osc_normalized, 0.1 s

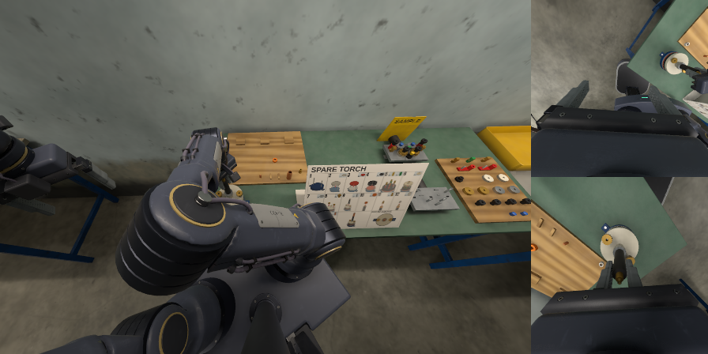R 377 -73 193, 0 0 -100, -34 94 0, 22. L 384 227 409, 0 0 -100, 0 -100 0, 110. Base. Head -32 59. Camera 30 -34 764, 44 -27 -86, -52 -85 0

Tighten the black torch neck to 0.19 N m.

[0.000, 0.000, 0.000, 0.000, 0.000, 0.000, 0.32, 0.000, 0.000, 0.000, 0.000, 0.000, 0.000, -1.00, 0.000, 0.000, 0.000, 0.000, 0.000]
